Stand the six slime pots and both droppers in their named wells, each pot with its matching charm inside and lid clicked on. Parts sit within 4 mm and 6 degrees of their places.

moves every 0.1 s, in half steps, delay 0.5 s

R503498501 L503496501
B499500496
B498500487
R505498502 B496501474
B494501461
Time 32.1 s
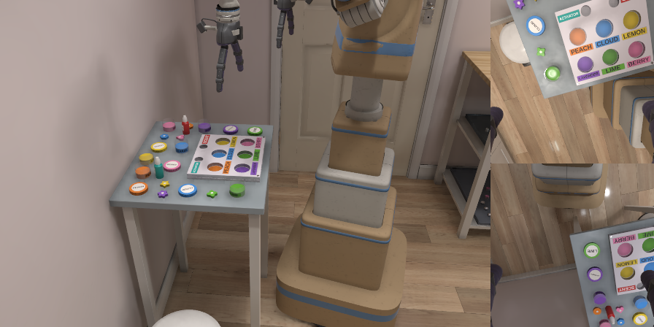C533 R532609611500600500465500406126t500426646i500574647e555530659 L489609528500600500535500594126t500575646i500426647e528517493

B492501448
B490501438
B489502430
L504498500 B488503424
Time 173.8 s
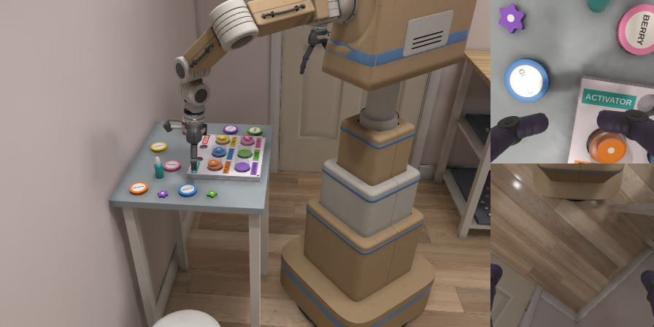C533 R568654662501600498416500446126t500426646i500574647e616572677 L457678525492600500493500600040t500529630i500472630e494568503

L494524490499504503500
L501506497
hold
hold
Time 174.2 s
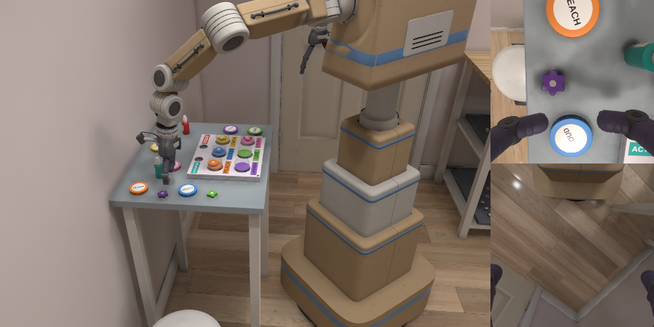C533 R568654662501600498416500446126t500426646i500574647e617572677 L440681512492600501504499600040t500529630i500472630e488573511

L504514499
L506530498
L506532498
L506520498
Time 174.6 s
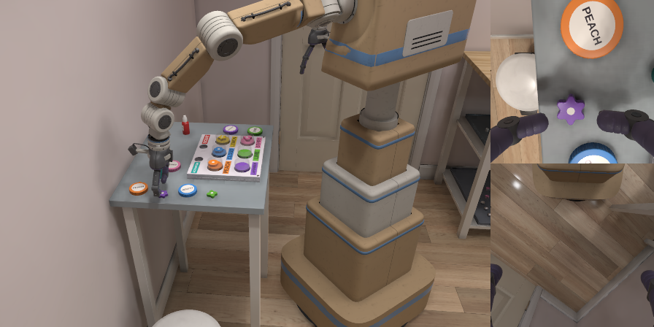C533 R568654662501600498416500446126t500426646i500574647e617572677 L436687509492600501508500600040t500529630i500472630e485578517

L504506500
hold
hold
Li500499501
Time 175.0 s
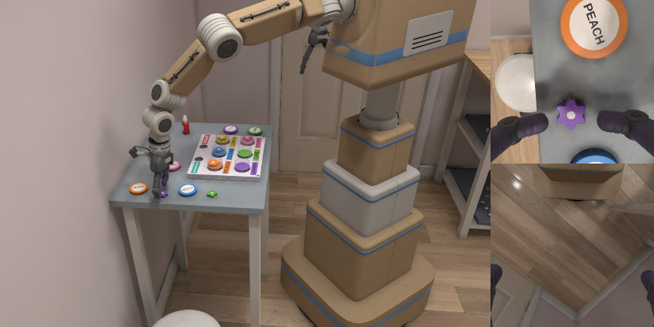C533 R568654662501600498416500446126t500426646i500574647e617572677 L436690509491600501508500600040t500529630i500472630e485581519

L504498500t500495500i500504501
L504500500
Li500504501
Lt500498501i500504501
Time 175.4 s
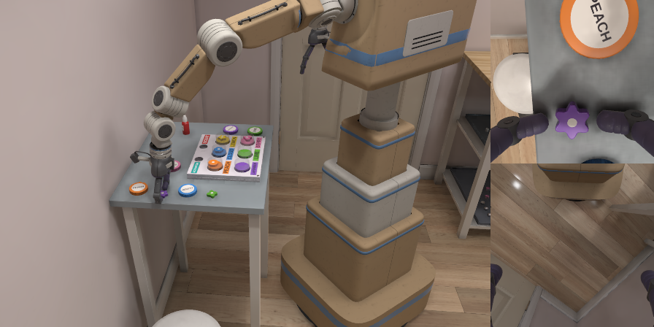C533 R568654662501600498416500446126t500426646i500574647e617572677 L436693509491600501508500600040t500528630i500472630e485583520

L503500503i500504501
Lt500498501i500504501
Lt500497501i500504501
Lt500500501i500501501
Lt500500499i500502499
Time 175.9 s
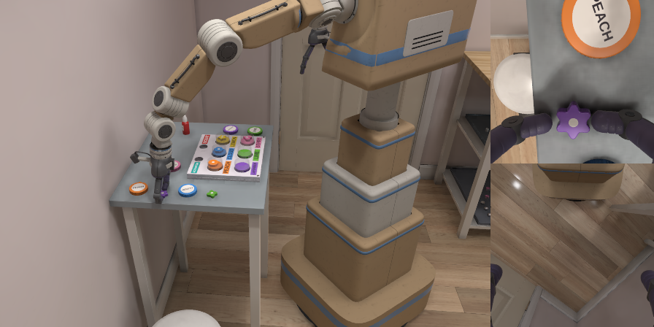C533 R568654662501600498416500446126t500426646i500574647e616572677 L436693509491600501508500600031t500524630i500476630e485583520

Li500503499
Lt500499500
hold
L503490501
L503482501
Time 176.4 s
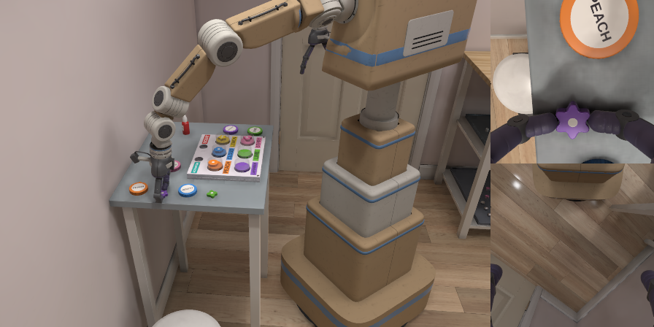C533 R568654662501600498416500446126t500426646i500574647e616572677 L436693509491600501508500600026t500522630i500480630e485584520

L504468499t500498500i500503500
L510454503500498500500
L531440513500494500500i500504499
L555434525500494500500t500497499
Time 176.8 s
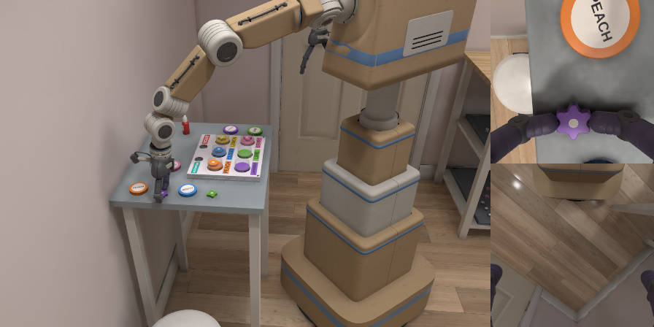C533 R568654662501600498416500446126t500426646i500574647e616572677 L436694509491600501508500600026t500522629i500480629e485584521

L578440533500494500500
L588458538500494500500
L594474542499492498500
L595486544501492497500
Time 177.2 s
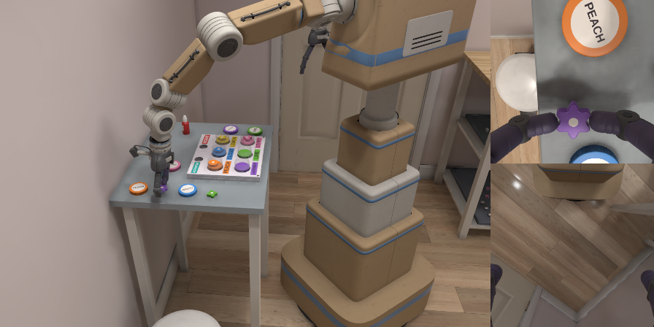C533 R568654662501600498416500446126t500426646i500574647e617572677 L437687509491600501507500600025t500522630i500480630e485578517

L595492544501492497500
L597496543502494499500
L596498541502494499500
L599500542501492497500
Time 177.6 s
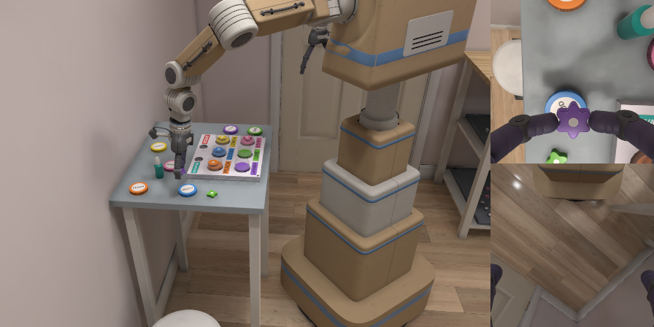C533 R568654662501600498416500446126t500426646i500574647e617572677 L452677516490599500502500600025t500522630i500481630e494567503

L598504545499492498500
L592510543500494500500
L574516533500494500500e480522519
L549518521501496497500e483522517
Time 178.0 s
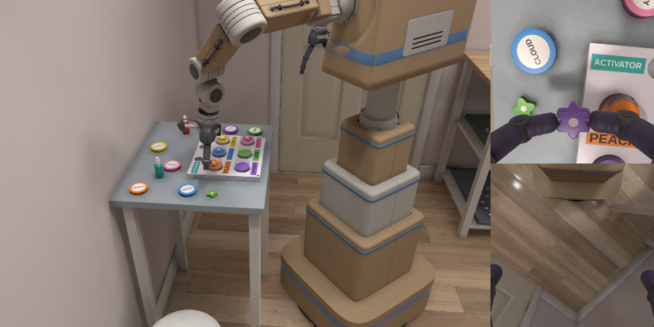C533 R568654662501600498416500446126t500426646i500574647e616572677 L471676525490600500497500600025t500522630i500481630e499563498

L526512511501498497500
L512504502
hold
hold
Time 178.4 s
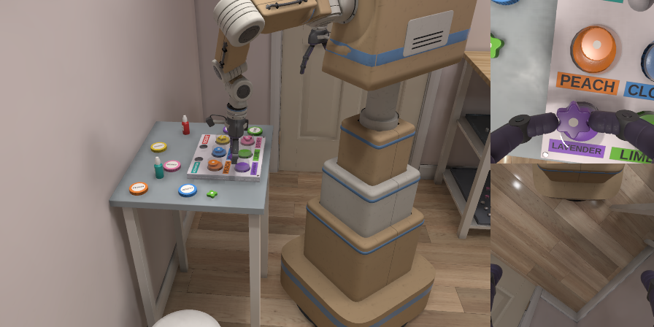C533 R568654662501600498416500446126t500426646i500574647e616572677 L490678534490600499492500600025t500522630i500481630e497564500

L504504499
L504510499501500502500
hold
hold
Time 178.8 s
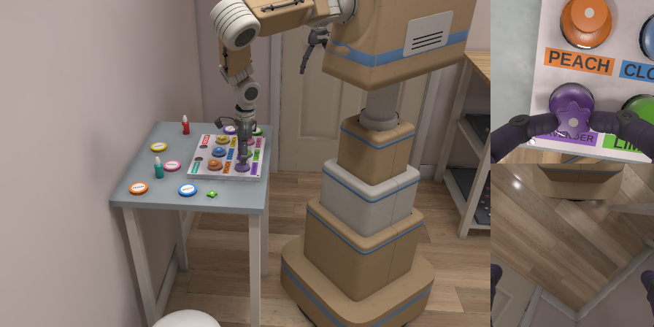C533 R568654662501600498416500446126t500426646i500574647e616572677 L495681536492600499490500600025t500522630i500481630e495567502

hold
Lt500498499i500503499
Lt500499500i500501500
Lt500501500i500499500
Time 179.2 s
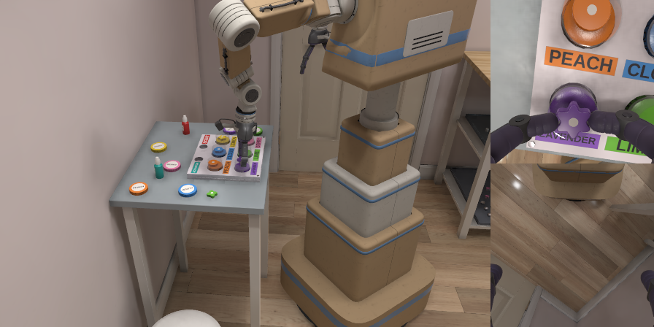C533 R568654662501600498416500446126t500426646i500574647e616572677 L495683536491600499490500600025t500522630i500481630e494567503

L502496499t500503500i500497500
Lt500506501i500495500
L502494499t500504500
L497486493500504500500t500502500i500496500
L489476483499508498500
L468476459499518496500
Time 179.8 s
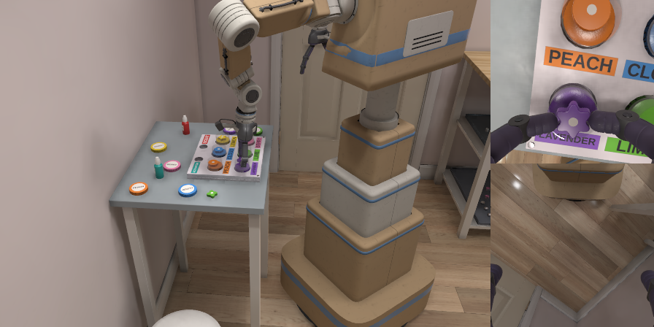C533 R568654662501600498416500446126t500426646i500574647e616572677 L495682536491600499490500600026t500522630i500480631e494568503

L450484434498526494500
L439492419500532494500t500499500e527478476
L437498418500532494500e514490488
L438512419500532494500e495504504
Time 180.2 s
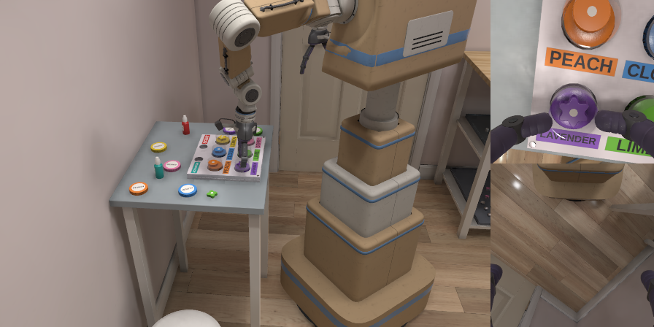C533 R568654662501600498416500446126t500426646i500574647e616572677 L494681536491600499491500600036t500527630i500475631e495567502

L444526430499532496500e481514516
L460536449499528496500
L480536471499520498500
L494522490
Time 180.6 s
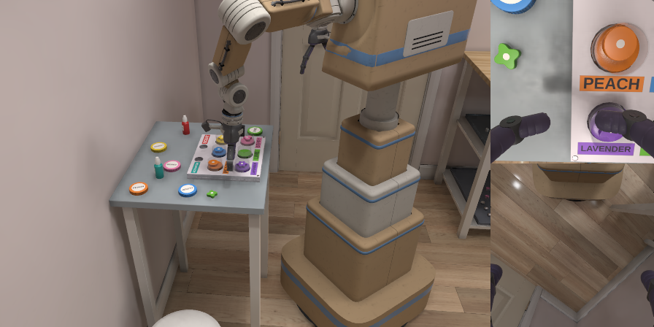C533 R568654662501600498416500446126t500426646i500574647e616572677 L485678524495600500508501600037t500527630i500474631e501561496

L501506497
L504498499498500501500
hold
L502496499500500500500
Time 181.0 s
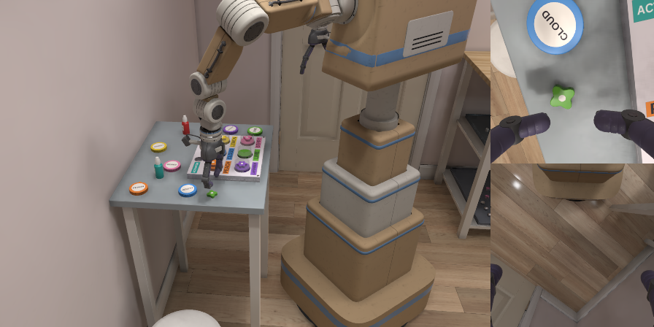C533 R568654662501600498416500446126t500426646i500574647e616572677 L474684510499600500529500596036t500526630i500474631e498564499

hold
hold
L504516499e482510520
L504532499e472520533
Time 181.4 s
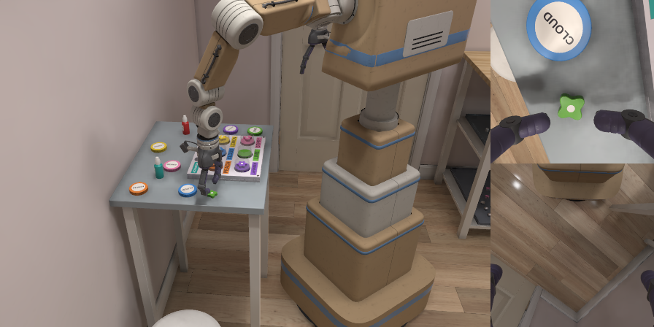C533 R568654662501600498416500446126t500426646i500574647e617572677 L473687508500600500534500594036t500526630i500474631e496566501

L504532500e473524530
L504522500
L504508499
hold
hold
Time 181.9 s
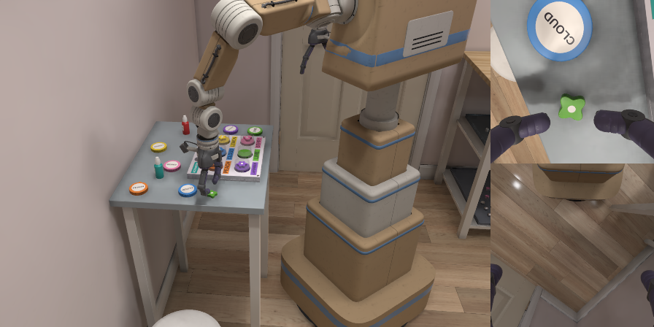C533 R568654662501600498416500446126t500426646i500574647e617572677 L473688508500600500533500594036t500526630i500474631e495566502

L502498499
Lt500496500i500505500
L502500499
Lt500496500i500505500
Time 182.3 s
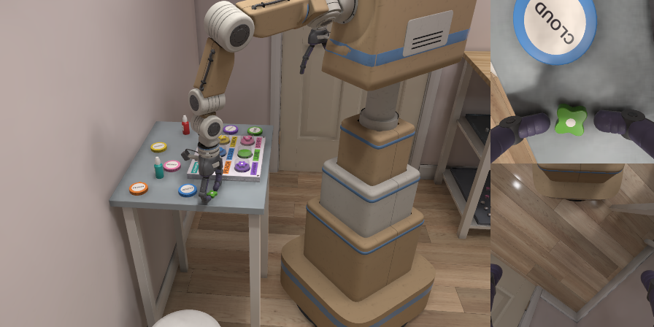C533 R568654662501600498416500446126t500426646i500574647e617572677 L473693508500600500534500594036t500526630i500474630e491569506

Li500505500
Lt500498500
Lt500498501i500504501
Lt500501500i500501500
Lt500500499i500503499
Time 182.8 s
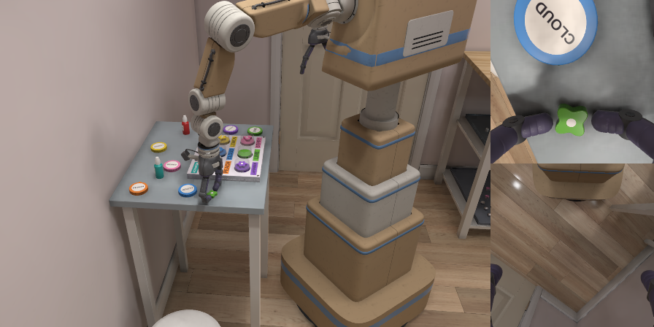C533 R568654662501600498416500446126t500426646i500574647e616572677 L473694508500600500534500594030t500523630i500477630e491570506

hold
Lt500498500i500503499
hold
hold
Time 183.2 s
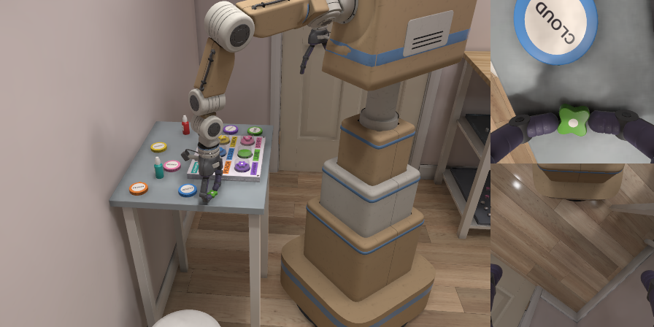C533 R568654662501600498416500446126t500426646i500574647e616572677 L473694508500600500534500594024t500521630i500481630e491570506

L502492499
L502484499
L503470501500496500500
L505456507500494500500
L516440524500488500500
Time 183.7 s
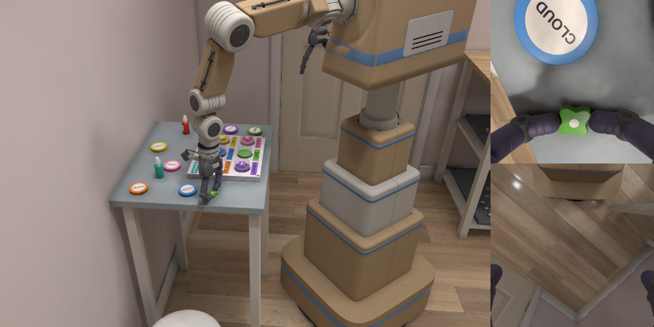C533 R568654662501600498416500446126t500426646i500574647e616572677 L473694508500600500534500594023t500521629i500482630e491570506

L527432547500482500500
L538444569500480500500
L544462584500478500500
L546480589500478500500
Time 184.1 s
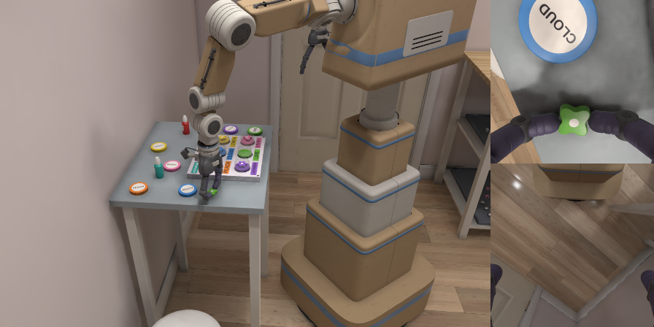C533 R568654662501600498416500446126t500426646i500574647e616572677 L473691508500600500533500595023t500521630i500482630e493568505

L548488593502478499500
L550494592501480497500
L549498590499480498500
L550504594500478500500
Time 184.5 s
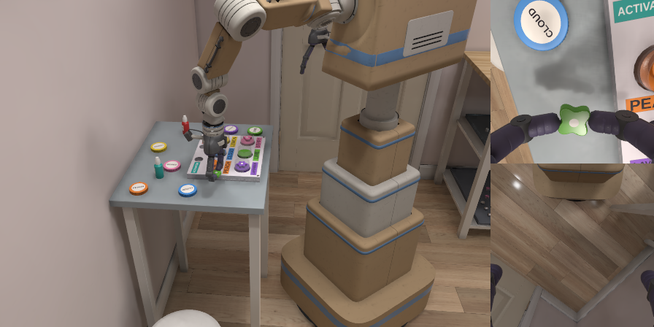C533 R568654662501600498416500446126t500426646i500574647e617572677 L477679517500600500522500598023t500521630i500482630e498560499

L549508590500478500500
L539514571502482499500
L527516547502488499500
L515512522500494500500
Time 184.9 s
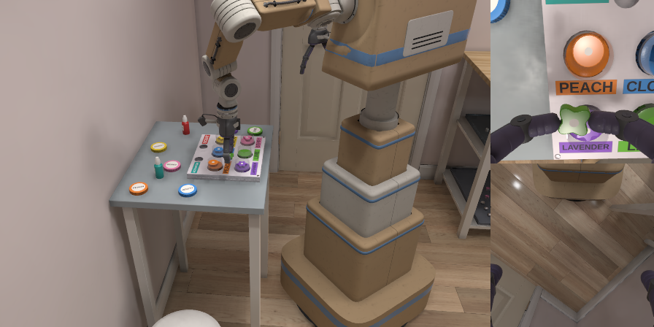C533 R568654662501600498416500446126t500426646i500574647e616572677 L486677535500600500507500600023t500521630i500482630e495563503

hold
hold
L502496499
hold
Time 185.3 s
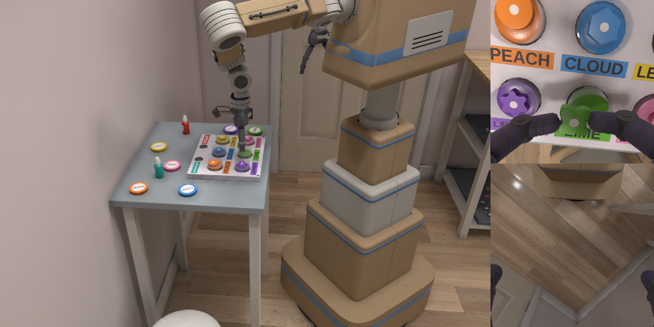C533 R568654662501600498416500446126t500426646i500574647e616572677 L495679553500600500493500600023t500521630i500482630e487572513

L502502499
L502508499
L504506499
hold
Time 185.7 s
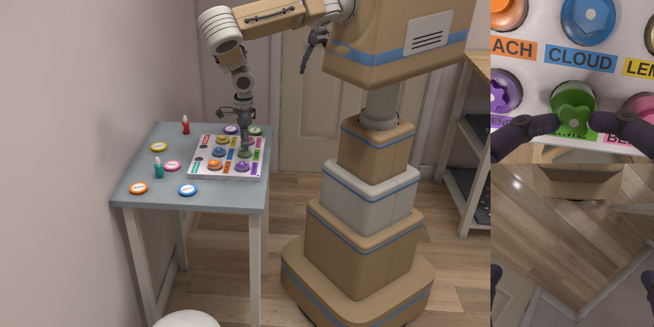C533 R568654662501600498416500446126t500426646i500574647e616572677 L497681556500600500490500600023t500521630i500482630e485575516

L504498499
L502498499
Lt500498499i500502500
Lt500499500i500501500
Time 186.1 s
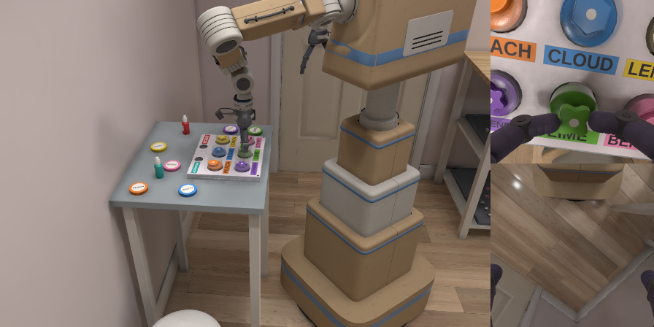C533 R568654662501600498416500446126t500426646i500574647e616572677 L497682556500600500490500600023t500521630i500482630e485575517

L503494501t500501500i500499500
Lt500504500i500497499
Lt500506500i500495500
Lt500512503i500483506
L504492499t500514508i500483509
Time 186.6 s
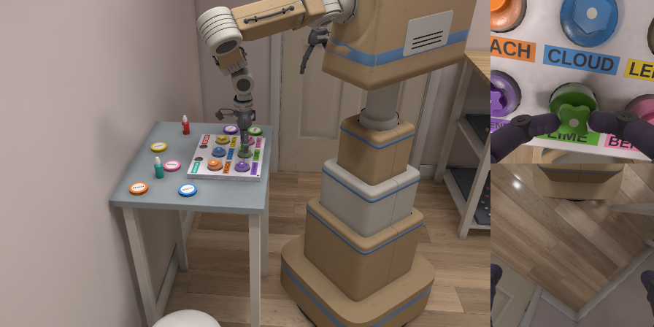C533 R568654662501600498416500446126t500426646i500574647e616572677 L497683556500600500490500600023t500521630i500482630e485576517

L504470499
L502452499i500491505
L500460500i500497501
hold
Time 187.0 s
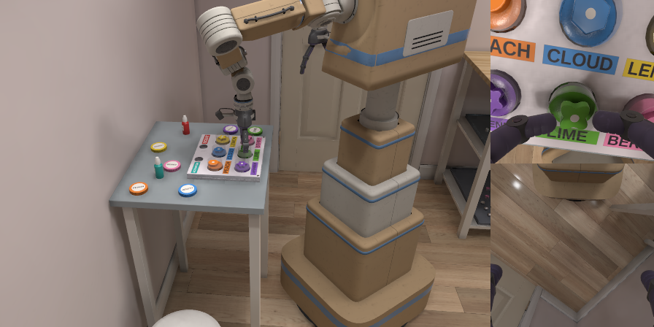C533 R568654662501600498416500446126t500426646i500574647e616572677 L497682556500600500490500600032t500526630i500478630e485575517

hold
L502498499i500501500
L503496497
L504492488492500501500
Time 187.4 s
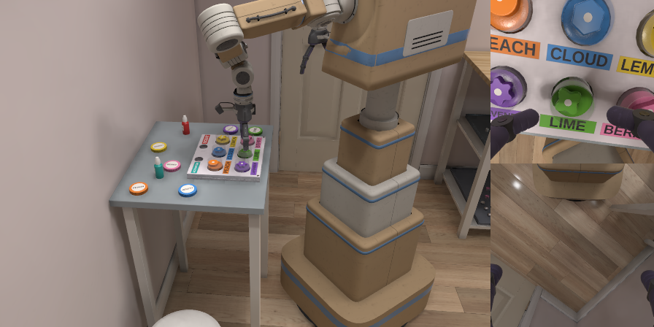C533 R568654662501600498416500446126t500426646i500574647e616572677 L497676556500600500490500600061t500539638i500462639e486573515

L506490476485502500500
L505492464476502499500
L504498457471504499500
L503508464474504500500
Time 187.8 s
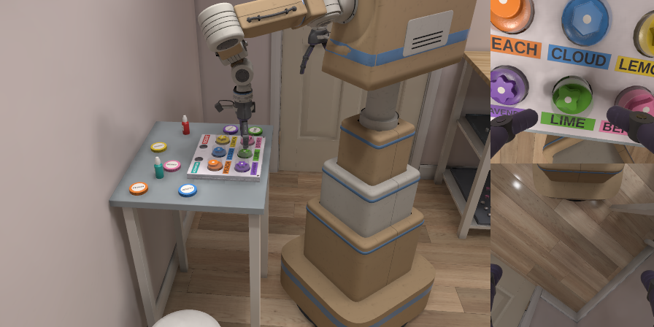C533 R568654662501600498416500446126t500426646i500574647e616572677 L497675556500600500490500600061t500539638i500462639e486572514

L504514477480502499500
L504522490
L503524497496500500500
L502516499
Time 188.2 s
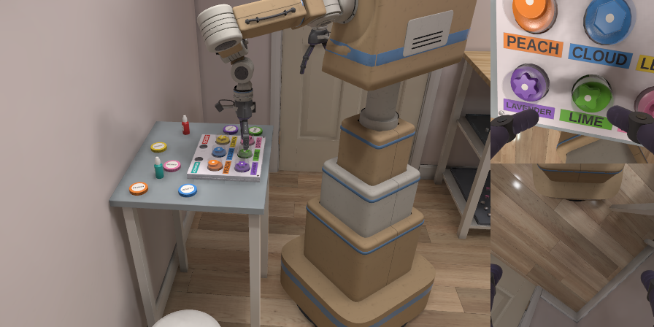C533 R568654662501600498416500446126t500426646i500574647e616572677 L497674550501599488491512599060t500539638i500462639e485574516

L504508499
L504502500
hold
L503500503t500501501
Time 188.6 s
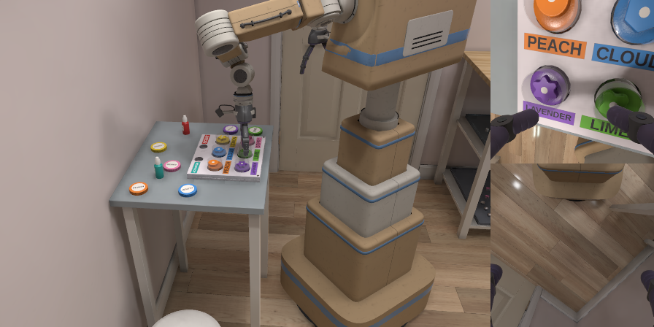C533 R568654662501600498416500446126t500426646i500574647e616572677 L497678546502597477493523597060t500539638i500462639e483578522

L504500505
L504498505t500502502
L504498505t500503502
Lt500504502
